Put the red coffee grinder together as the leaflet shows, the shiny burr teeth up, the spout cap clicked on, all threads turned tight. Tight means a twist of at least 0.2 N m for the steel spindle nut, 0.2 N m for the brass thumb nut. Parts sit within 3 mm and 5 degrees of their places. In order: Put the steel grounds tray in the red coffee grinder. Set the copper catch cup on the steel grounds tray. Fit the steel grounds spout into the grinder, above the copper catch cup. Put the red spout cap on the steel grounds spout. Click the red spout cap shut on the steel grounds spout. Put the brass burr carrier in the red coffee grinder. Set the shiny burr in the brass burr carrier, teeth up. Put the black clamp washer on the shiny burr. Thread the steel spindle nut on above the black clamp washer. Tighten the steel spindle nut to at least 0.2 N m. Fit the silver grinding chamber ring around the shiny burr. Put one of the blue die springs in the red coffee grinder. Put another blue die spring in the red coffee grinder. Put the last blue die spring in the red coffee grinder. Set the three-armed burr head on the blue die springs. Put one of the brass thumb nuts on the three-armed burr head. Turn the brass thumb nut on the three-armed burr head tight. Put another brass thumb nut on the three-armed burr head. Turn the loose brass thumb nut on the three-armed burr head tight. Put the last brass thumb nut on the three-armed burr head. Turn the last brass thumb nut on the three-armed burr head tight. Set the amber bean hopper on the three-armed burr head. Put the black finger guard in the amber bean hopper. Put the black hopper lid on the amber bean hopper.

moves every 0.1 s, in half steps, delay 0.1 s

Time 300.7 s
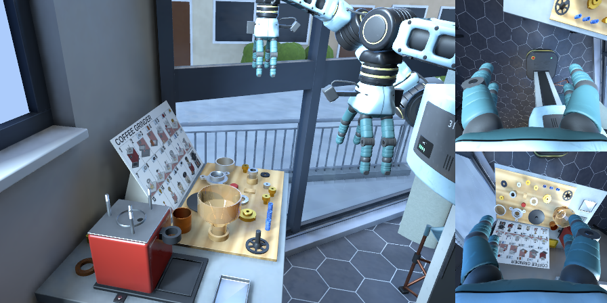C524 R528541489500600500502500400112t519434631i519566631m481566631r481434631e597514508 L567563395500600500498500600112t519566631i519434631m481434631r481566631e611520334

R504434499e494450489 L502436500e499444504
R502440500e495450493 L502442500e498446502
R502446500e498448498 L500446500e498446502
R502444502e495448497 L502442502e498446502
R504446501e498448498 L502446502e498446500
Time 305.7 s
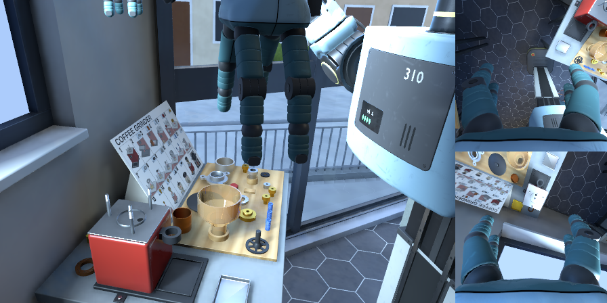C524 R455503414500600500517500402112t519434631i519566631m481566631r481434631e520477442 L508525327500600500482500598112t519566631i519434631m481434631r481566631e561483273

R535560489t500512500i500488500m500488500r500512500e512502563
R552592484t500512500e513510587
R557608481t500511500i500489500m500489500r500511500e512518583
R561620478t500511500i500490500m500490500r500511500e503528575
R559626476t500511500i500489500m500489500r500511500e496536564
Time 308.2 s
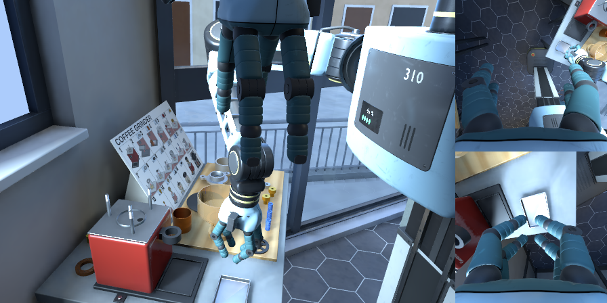C524 R510623390490599506591511459012t519486631i519514631m481514631r481486631e501524448 L508525327500600500482500598112t519566631i519434631m481434631r481566631e561483273

R539598482499468506500e511594473
R525576491499478506500e515576483
R512546498
hold
hold
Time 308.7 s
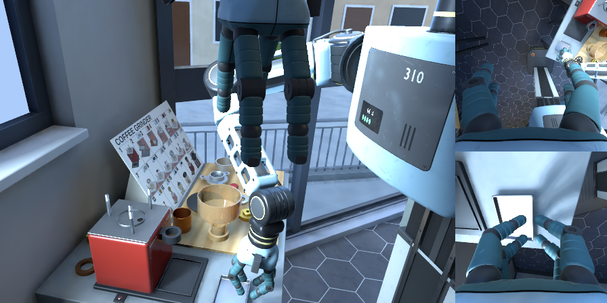C524 R517643386486599503597514480012t519486631i519514631m481514631r481486631e503544442 L508525326500600500482500598112t519566631i519434631m481434631r481566631e561483273

R498502502500500500500
hold
hold
hold
R500510500
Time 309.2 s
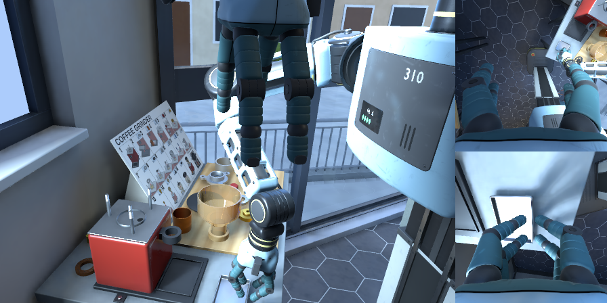C524 R517644386486599503597514480012t519486631i519514631m481514631r481486631e503545443 L508525326500600500482500598112t519566631i519434631m481434631r481566631e561483273

R500522500500502500500
R500530500
R500530500
R500520502
R500510502
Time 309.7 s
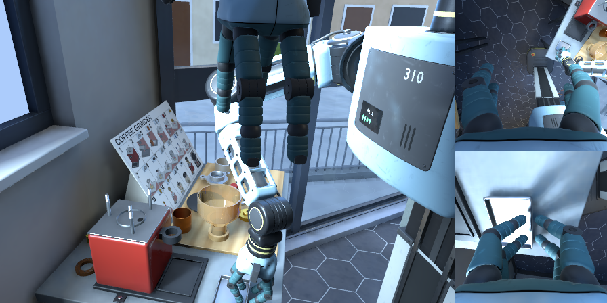C524 R517648386486599503597514480012t519486631i519514631m481514631r481486631e504547442 L508525327500600500482500598112t519566631i519434631m481434631r481566631e561483273

hold
Rt500505500i500496500m500495500r500505500
hold
Rt500505500i500496500m500495500r500505500
Rt500505500i500496500m500495500r500505500
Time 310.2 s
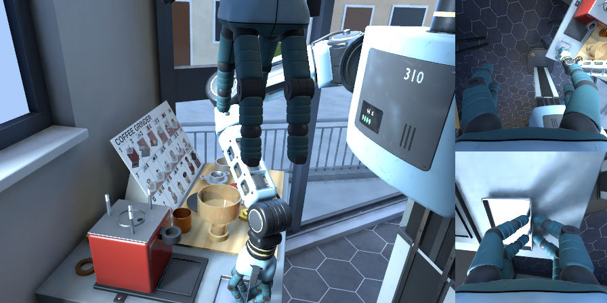C524 R517649386486599503597514479005t519490631i519511631m481510631r481490631e504548441 L508525327500600500482500598112t519566631i519434631m481434631r481566631e561483273

Rt500505500i500496500m500495500r500505500
Rt500501500i500496501m500499500r500505500
Rt500506497i500493497m500490496r500509496
Rt500518490i500476485m500473484r500525484
Rt500527482i500463470m500461469r500538469
Rt500529479i500461466m500458463r500540464
R502498502m500459464
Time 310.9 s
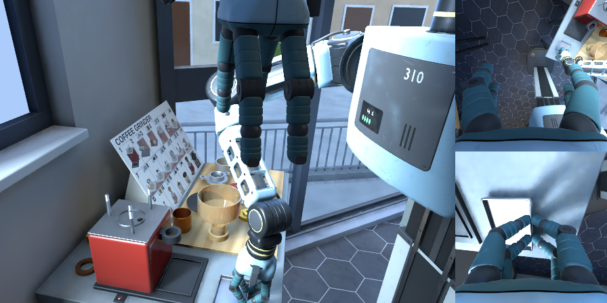C524 R517649386486599503597514479000t519494631i519507630m481507631r481494631e504548442 L508525326500600500482500598112t519566631i519434631m481434631r481566631e561483273

R502488502t500528480i500462467r500539465
R502476502
R500468500
R500470500
R502478500
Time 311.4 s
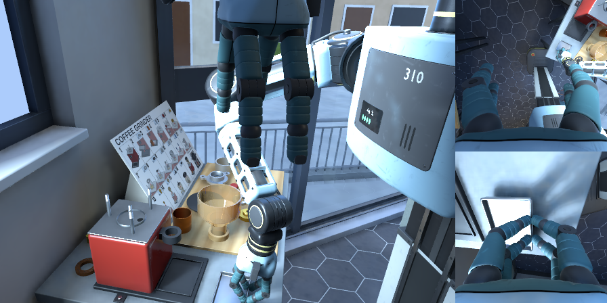C524 R517646386486599503597514479000t519494630i519506630m481507631r481494631e503547443 L508525327500600500482500598112t519566631i519434631m481434631r481566631e561483273

hold
hold
hold
hold
R474484515500502502500
R445470529
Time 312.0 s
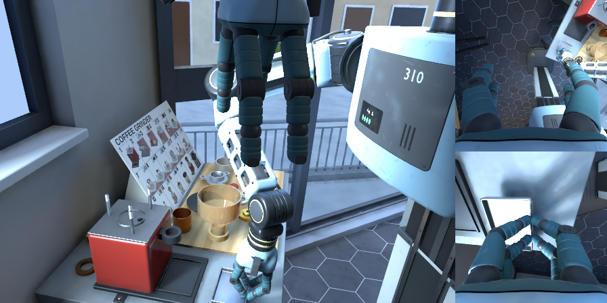C524 R517644386486599503597514479000t519494630i519506630m481507631r481494631e503545443 L508525327500600500482500598112t519566631i519434631m481434631r481566631e561483273

R411468544503502504500e501464555
R390476552e505470558
R380492552503502504500
R383504548503502504500
R411520536503500504500
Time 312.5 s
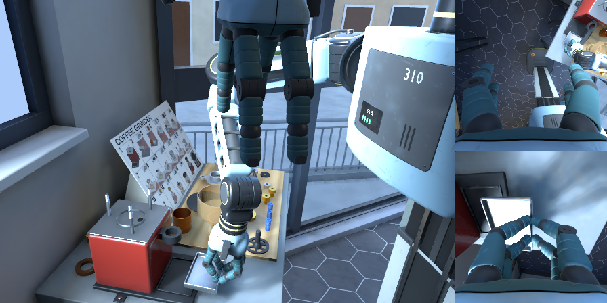C524 R499639394485599504596516479000t519494630i519506630m481507631r481494631e503539453 L508525327500600500482500598112t519566631i519434631m481434631r481566631e561483273

R443530523503500504500
R474526511
hold
Rt500527482
hold
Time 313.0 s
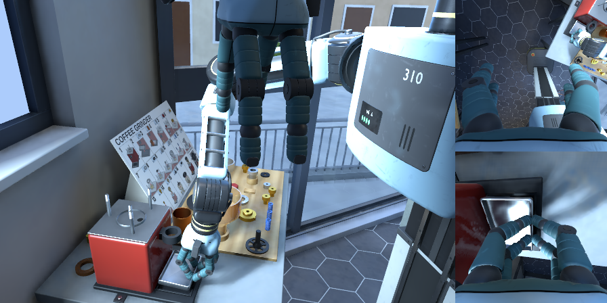C524 R486644399483598506596517479000t519494630i519506630m481507631r481495631e504541454 L508525327500600500482500598112t519566631i519434631m481434631r481566631e561483273

hold
hold
hold
R504498501
hold
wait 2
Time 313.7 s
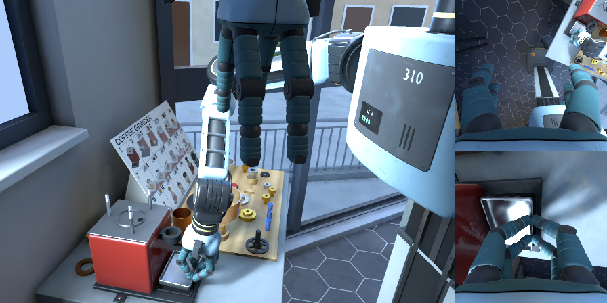C524 R486644399483598506596518479000t519494630i519506630m481507631r481495631e504541454 L508525327500600500482500598112t519566631i519434631m481434631r481566631e561483273

R502502500491496506500
R500506498484492511500e517518535
R502508500484494511500
R502508502489496508500
R505506505
R505504505
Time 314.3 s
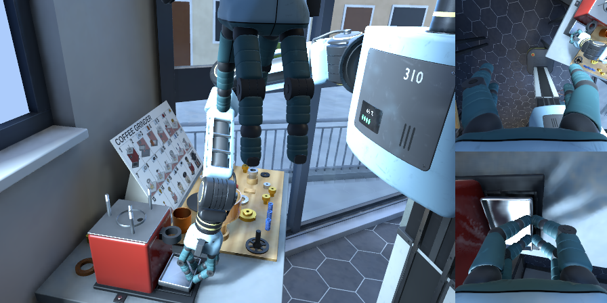C524 R486645399478598498596521480000t519494630i519506630m481507631r481495631e506543459 L508525327500600500482500598112t519566631i519434631m481434631r481566631e561483273

R505502505503500495500
R503502504506500491500
R500502500507500486500
R500502498507500486500
R500502500504500489500
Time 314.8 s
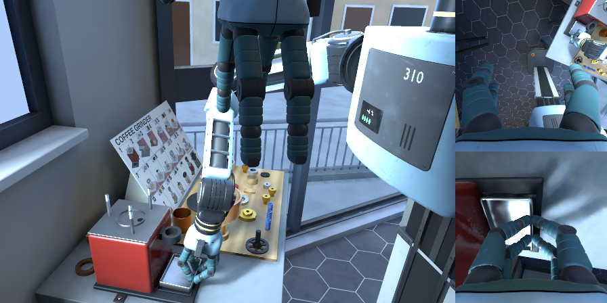C524 R486646399482598500597518481000t519494630i519506630m481507631r481494631e506543458 L508525326500600500482500598112t519566631i519434631m481434631r481566631e561483273

Rr500540464
hold
hold
hold
Rt500515492i500477486m500476486r500524485
Rt500500501i500501500m500499500r500499500
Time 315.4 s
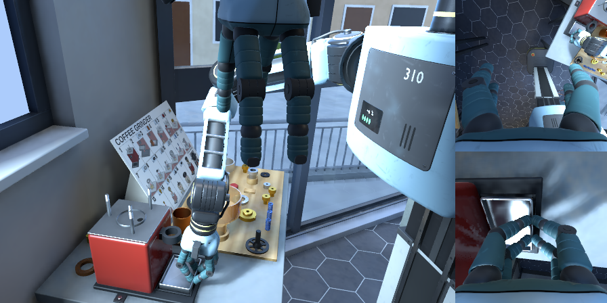C524 R486646399487599501597513481000t519494630i519506630m481506631r481494631e505543457 L508525327500600500482500598112t519566631i519434631m481434631r481566631e561483273

Rt500498500i500502500m500502500r500498500
Rt500496500i500504500m500504500r500496500
Rt500495499i500505500m500505499r500494499
Rt500494499i500506500m500505499r500494499
Rt500496500i500503500m500503500r500496500
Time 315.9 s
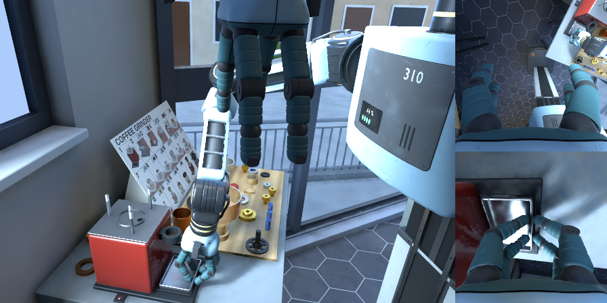C524 R486646399487599501597513481007t519489630i519512630m481512631r481488631e505543457 L508525327500600500482500598112t519566631i519434631m481434631r481566631e561483273

hold
Rt500500501i500500501
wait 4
R506474501t500488500i500512500m500512500r500489500
R515446501498494500500t500476500i500524500m500524500r500477500
R535422511494476499500t500476500i500524500m500524500r500476500
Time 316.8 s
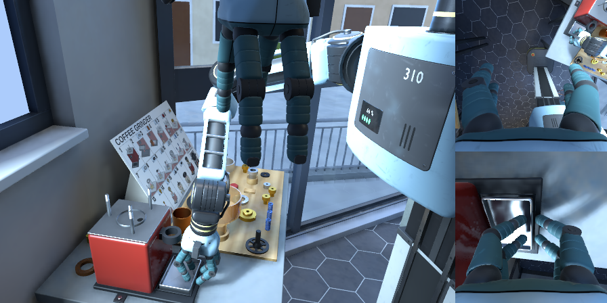C524 R487646399487599501597513481017t519483631i519516632m481516631r481484631e505543457 L508525327500600500482500598112t519566631i519434631m481434631r481566631e561483273

R557414521489454498500i500516499e520440571
R576410532487436494500e539442594
R587408538484428493500e557450603
R588406544486424491500e577466609
R583406549486424489500e590470607
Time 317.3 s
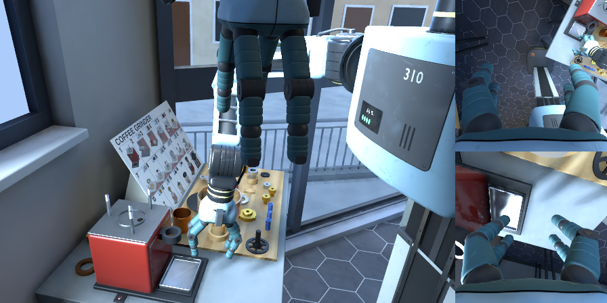C524 R498628404489599490599512512063t519460631i519539631m481539631r481460631e511532473 L508525327500600500482500598112t519566631i519434631m481434631r481566631e561483273

R559408564487422486500e601472600
R530416578487422484500
R485434589489422484500
R447454592490422482500
R416476590492422481500
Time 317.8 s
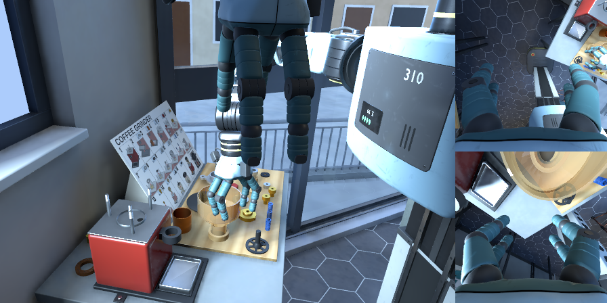C524 R508610418507598480578507562064t519460631i519540631m481540631r481460631e531526494 L508525327500600500482500598112t519566631i519434631m481434631r481566631e561484273

R399492585494422481500
R389506579496422480500
R390520575498424482500
R395538568500424482500
R406558561501428485500
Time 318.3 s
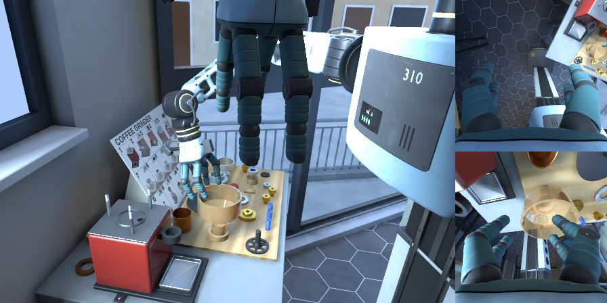C524 R487608436531594487533502594064t519460631i519540631m481540631r481460631e524525488 L508525327500600500482500598112t519566631i519434631m481434631r481566631e561483273

R426580549502446489500
R448594537503468495500e446554421
R472590522e463550438
R488576513
R497548505
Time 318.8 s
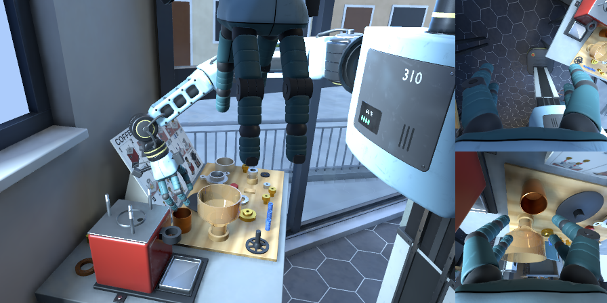C524 R472624445542591500499501600064t519460631i519540631m481540631r481460631e510534471 L508525327500600500483500598112t519566631i519434631m481434631r481566631e561483273

hold
hold
hold
hold
hold
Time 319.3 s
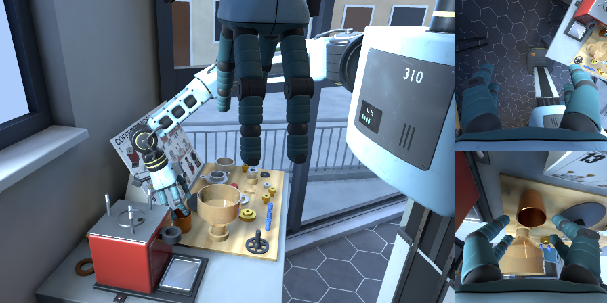C524 R472630446541591500499500600064t519460631i519540631m481540631r481460631e509538468 L508525327500600500482500598112t519566631i519434631m481434631r481566631e561483273

R502510500
R500524500
R500534500500498500500
R500538502
R500536502
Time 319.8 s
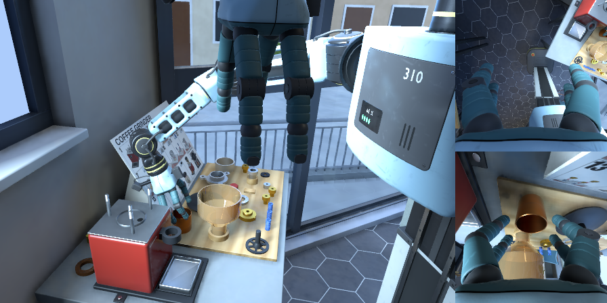C524 R471634446541591501498500600064t519460631i519540631m481540631r481460631e509540467 L508525327500600500482500598112t519566631i519434631m481434631r481566631e561483273

R500532500
R502522500
hold
hold
Rt500506500i500494500m500494500r500506500
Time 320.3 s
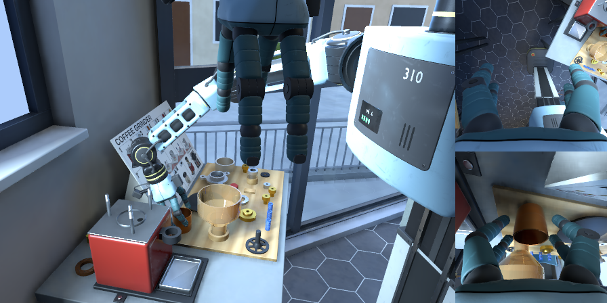C524 R471640446541591501498500600064t519460631i519540631m481540631r481460631e508544463 L508525327500600500482500598112t519566631i519434631m481434631r481566631e561483273

R502498500t500512500i500488500m500488500r500512500
Rt500512500i500488500m500488500r500512500
Rt500511500i500489500m500489500r500511500
Rt500507498i500489498m500488498r500512498
Rt500517494i500473490m500470489r500529490
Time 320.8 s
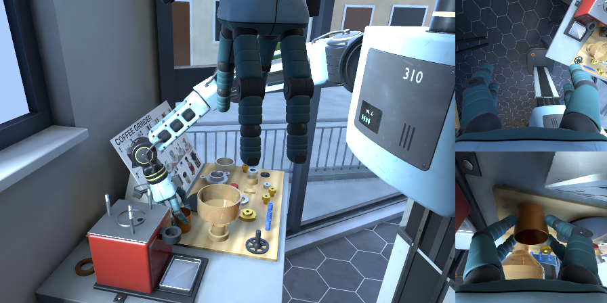C524 R471640446541591501498500600040t519472632i519528631m481530632r481470632e508544463 L508525327500600500482500598112t519566631i519434631m481434631r481566631e561483273

R502496500t500521492i500468487m500464485r500535486
R502480500t500519493
R502466500r500532487
R502468500
R504480499
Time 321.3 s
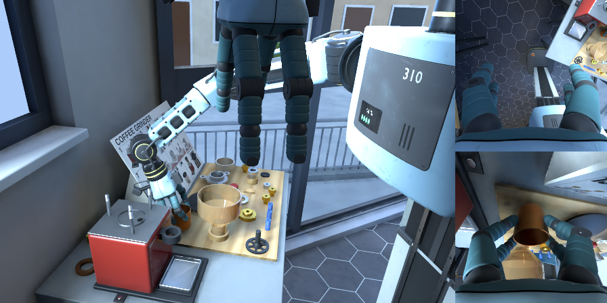C524 R471637446541591501498500600035t519475630i519526630m481528631r481472631e508543465 L508525327500600500482500598112t519566631i519434631m481434631r481566631e561483273

Rt499521492i500465484m500462483r500536484
R502496500t499524490i500462480m500458479r500540480
Rt499527488i500458476m500455475r500544476
Rt499526489i500458477
hold
R502492500500496500500
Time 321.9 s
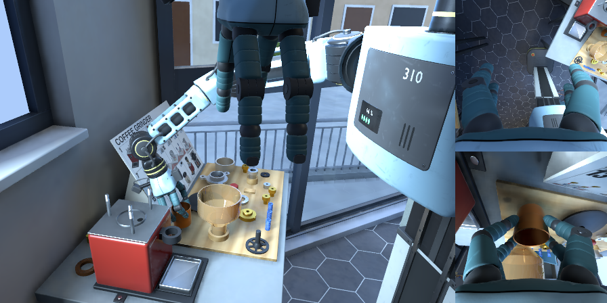C524 R471635446541591501498500600034t519475629i519526630m481528631r481473630e509541466 L508525327500600500482500598112t519566631i519434631m481434631r481566631e561483273

R502464500500478500500
R502430498500456502500
R503396493500434502500
R502376491500420500500
R502366487500412500500e502422518
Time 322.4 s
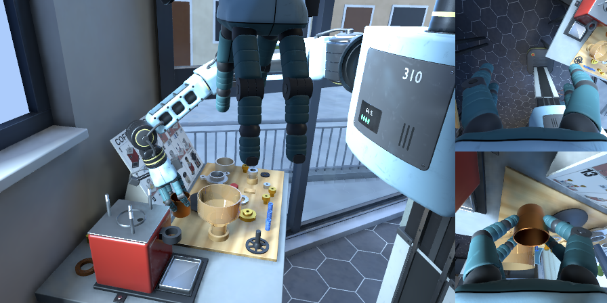C524 R471624446538592511472500596034t519475629i519526630m481528631r481473630e509535469 L508525327500600500482500598112t519566631i519434631m481434631r481566631e561483273

R500364482500410500500e504424511
R496366470500408500500e505428505
R497374456502408498500e501438494
R507406431502408498500e491450477
R523448408502408498500
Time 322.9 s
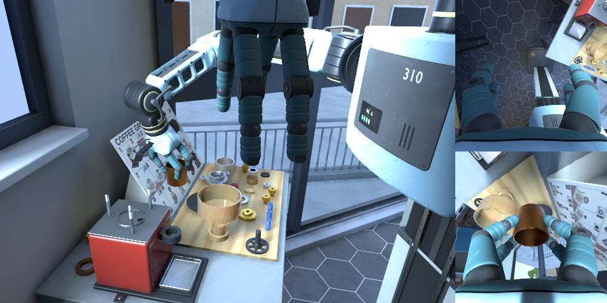C524 R470596441522592532419499558034t519475629i519525630m481528631r481473630e510519472 L508525327500600500482500598112t519566631i519434631m481434631r481566631e561483273

R545496395500408500500
R561532396500408500500
R573558404498408500500
R578570411498408498500
R579578415498410498500
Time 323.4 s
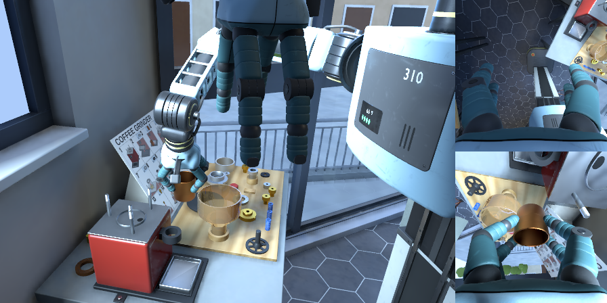C524 R479599420496592539400499494034t519475629i519525630m481528631r481473630e507516465 L508525327500600500482500598112t519566631i519434631m481434631r481566631e561483273

R578582417498410498500
R568588421498410498500
R554594424498408498500
R520600437496408499500
R485600454496412499500e496558478
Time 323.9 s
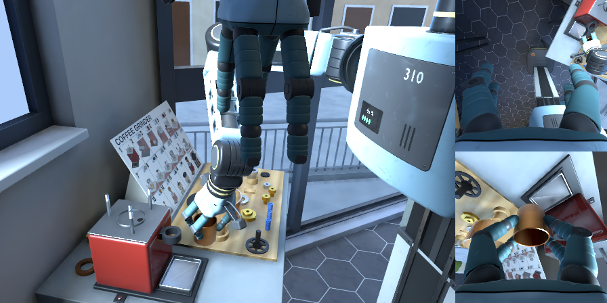C524 R492617403474592529425500433034t519475629i519525630m481528631r481473630e502523452 L508525327500600500482500598112t519566631i519434631m481434631r481566631e561483273

R449584479496432499500e506562509
R429564502498456500500e511556522
R427544514e508532519
R438530516e504516509
R462516512t499525490i501458477m501455475r501543477e503510506
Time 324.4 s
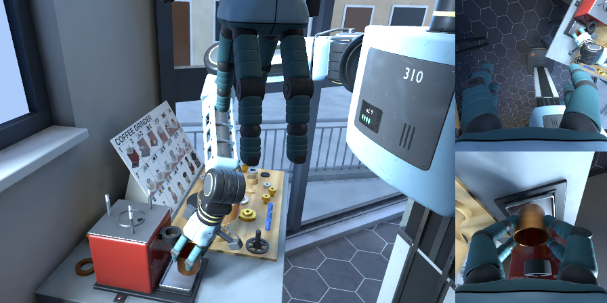C524 R482633400466593516456499410034t519475629i519525630m481528631r481473630e502534451 L508525327500600500482500598112t519566631i519434631m481434631r481566631e561483273

Ri501458477m501455475r501543477e500502500
R494500503i501458476m501455475r501543476
R500500502500500500500
Ri501458476m501455475r501543476
Ri501458477m501455475r501543477
Ri501458477m501455475r501543477
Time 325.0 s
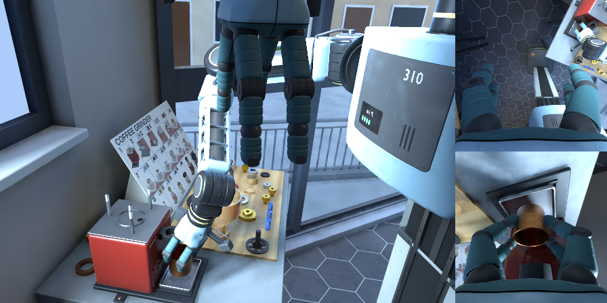C524 R478635400466593516456499410034t520475630i519525630m481528631r481473630e502535451 L508525327500600500482500598112t519566631i519434631m481434631r481566631e561483273

R502500502i501458476m501455474r501543476
R502506502i501458476m501455474r501543476
R502512502i501458476m501455474r501543476
R502514500i501458476m501456475r501543476
R502514500i502458476m501456475r502543476
R502514500i502458476m502456475r502543476
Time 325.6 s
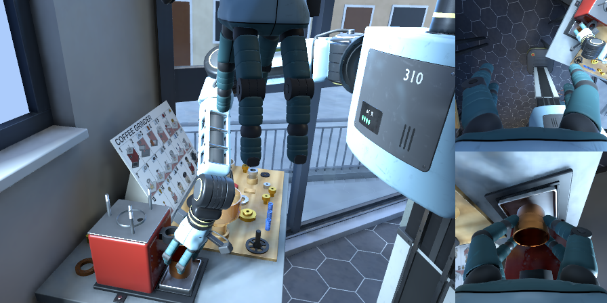C524 R478637401466593516456499410034t520475630i519525630m481527631r481473630e502536450 L508525327500600500482500598112t519566631i519434631m481434631r481566631e561483273

R502512502i502458476m502456475r502543476
Ri502458476m502456475r502543476
R500502502i502458476m502456474r502543476
Ri502458476m502456474r502543476
Ri502458476m502456475r502543476
Ri502458476m502456475r502543476
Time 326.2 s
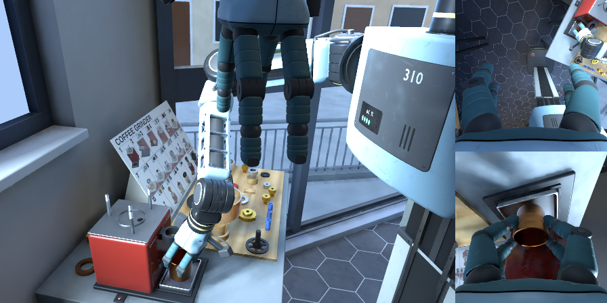C524 R478639401466593516456499410034t520475630i519525630m481527630r481473630e502537449 L508525327500600500482500598112t519566631i519434631m481434631r481566631e561483273

Ri502458476m502456475r502543476
Ri502458476m502456475r502543476
R504498499t499519494i502467485m502464484r502535485
Rt500507499i501488497m501487497r501513497
Rt500499500i500501500m500501500r500499500
Rt500497500i500503500m500503500r500497500
Rt500496500i500504500m500504500r500496500
Rt499489500i500512500m500510500r500490500
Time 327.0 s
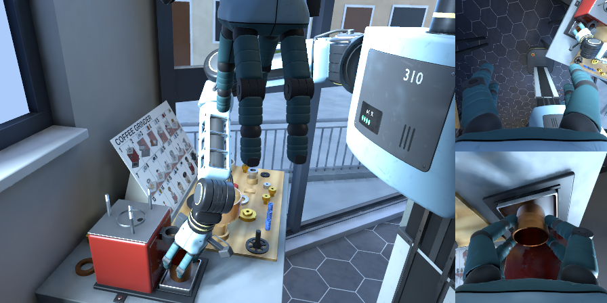C524 R478639400466593516456499410041t520472630i519528631m481531631r481469631e502537449 L508525327500600500482500598112t519566631i519434631m481434631r481566631e561483273

Rt499487500i500512500m500511500r500489500
Rt499492500i500508500m500506500r500493500
Rt499498500r500498500
Rt500501501
hold
R502500502
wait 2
R511474496
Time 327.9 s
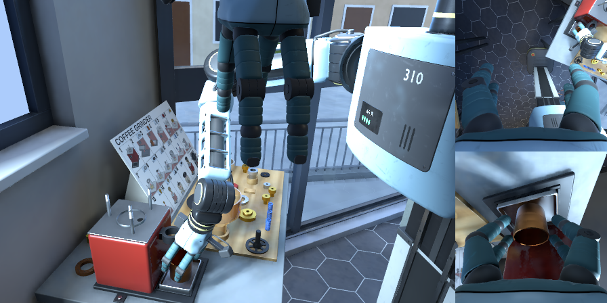C524 R478639400466593516456499410062t519461631i519539631m481539631r481460631e502537449 L508525327500600500482500598112t519566631i519434631m481434631r481566631e561483273

R521448492t500505500i500494500m500495500r500505500
R528426488
R533418490t500505500m500495500r500505500
R540406496t500504500i500494500m500494500r500506500
R547396509500506500500t500511498i500483497m500483497r500517497
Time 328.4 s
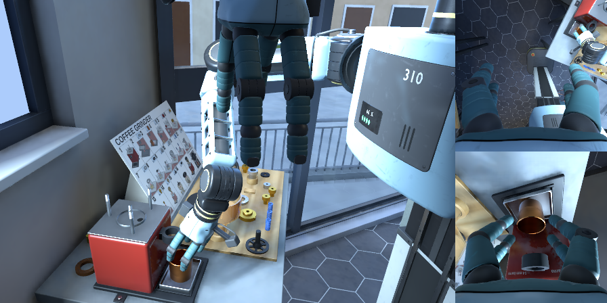C524 R482629399466593515457499410052t519466631i519534631m481535631r481465631e502532452 L508525327500600500482500598112t519566631i519434631m481434631r481566631e561483273

R556396534500534498500t499500500i500500501m500499500r500501500
R561406561499566496500i500504501
R559428590497594494500t500494501
R556450609497608494500
R551474624497614494500
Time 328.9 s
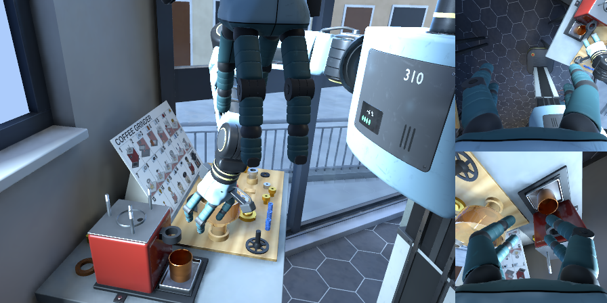C524 R493609407472593523432498427047t518468631i519531631m481531631r481468631e505522463 L508525326500600500482500598112t519566631i519434631m481434631r481566631e561483273

R548488629495614495500
R547498634495614495500
R549504633495614497500
R549512633496616499500
R551516633496616501500
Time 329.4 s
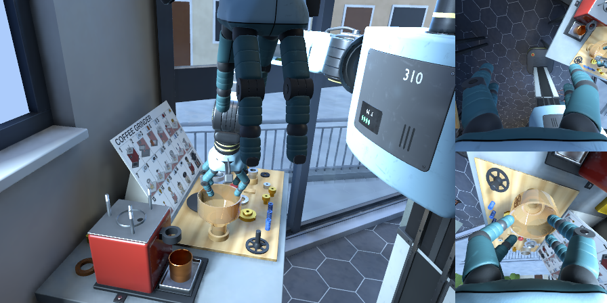C524 R502606434499595530400499500050t519467631i519533631m481533631r481467631e522524486 L508525327500600500482500598112t519566631i519434631m481434631r481566631e561484273

R549520633494616501500
R551522633496614503500
R551526633496614503500
R551528633497614505500
R551530633499614504500
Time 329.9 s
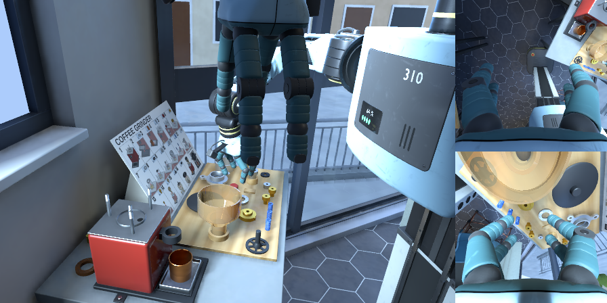C524 R512610462519597517433500574050t519467631i519533631m481533631r481467631e553529503 L508525327500600500482500598112t519566631i519434631m481434631r481566631e561484273

R552532630499612506500
R552534630501596506500
R552536628501576504500e586506489
R551536626502546502500e563504490
R551540624e543504492
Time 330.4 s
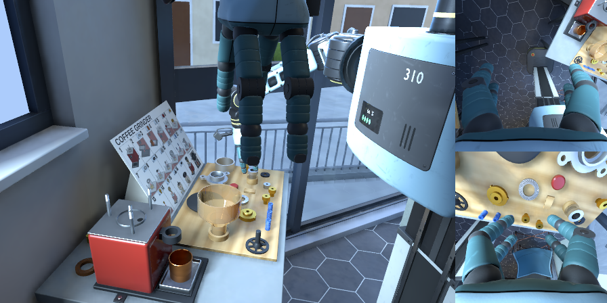C524 R522617489521598499501501600050t519467631i519533631m481533631r481467631e578530504 L508525327500600500482500598112t519566631i519434631m481434631r481566631e561483273

R548544619e524502495
R546546609e508502498
R535548583e492504502
R523546553e484504503
R511532524502498502500e484504503
